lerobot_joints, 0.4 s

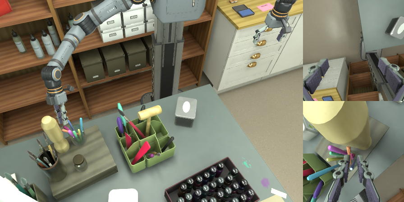R joints 7 65 63 77 -60 12, 505 -648 245, 47 -1 -88, -57 -77 -29, 17. L joints -2 134 119 129 -69 22, 402 336 481, 0 0 -100, 0 -100 0, 106. Torso joints 862. Camera 1224 -353 1240, -60 11 -79, 18 98 0
{"right_j1.pos": 7.2, "right_j2.pos": 65.4, "right_j3.pos": 63.0, "right_j4.pos": 76.8, "right_j5.pos": -60.0, "right_j6.pos": 12.0, "right_grip.pos": 16, "left_j1.pos": -1.9, "left_j2.pos": 133.8, "left_j3.pos": 118.9, "left_j4.pos": 129.3, "left_j5.pos": -68.7, "left_j6.pos": 22.0, "left_grip.pos": 100, "t1.pos": 861.9}

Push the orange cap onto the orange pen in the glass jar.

{"right_j1.pos": 8.4, "right_j2.pos": 63.9, "right_j3.pos": 62.1, "right_j4.pos": 75.3, "right_j5.pos": -60.0, "right_j6.pos": 11.6, "right_grip.pos": 16, "left_j1.pos": -1.9, "left_j2.pos": 133.9, "left_j3.pos": 118.9, "left_j4.pos": 129.3, "left_j5.pos": -68.7, "left_j6.pos": 22.0, "left_grip.pos": 100, "t1.pos": 861.9}
